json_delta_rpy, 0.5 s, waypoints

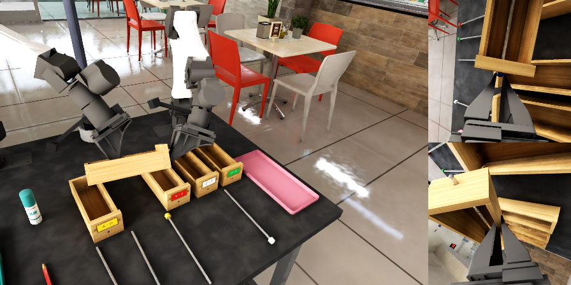R 338 -1 946, 52 42 -74, -83 3 -56, 6. L 378 135 951, 47 -48 -74, -84 3 -55, 12. Camera 922 -90 1402, -70 45 -56, 49 87 9

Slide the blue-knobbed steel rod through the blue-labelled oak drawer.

{"right": {"position": {"x": 2.0, "y": 3.5, "z": 2.0}, "grip": 0.00}, "left": {"position": {"x": -1.0, "y": -1.8, "z": 0.0}, "grip": 0.38}}
